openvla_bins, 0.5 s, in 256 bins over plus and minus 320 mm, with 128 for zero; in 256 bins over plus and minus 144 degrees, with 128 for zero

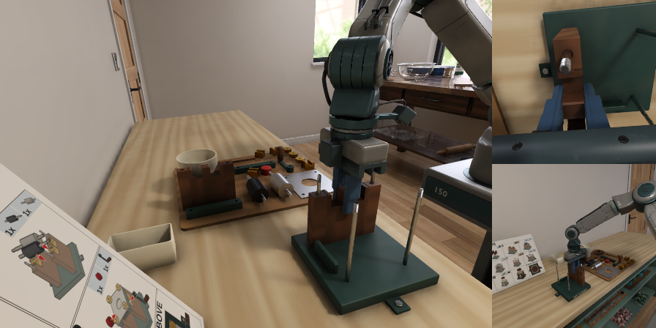R 170 65 460, 5 92 38, 27 36 -89, 20. Base. Camera 342, -6 -92 -39

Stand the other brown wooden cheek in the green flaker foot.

128 127 128 128 128 128 78 128 128 128
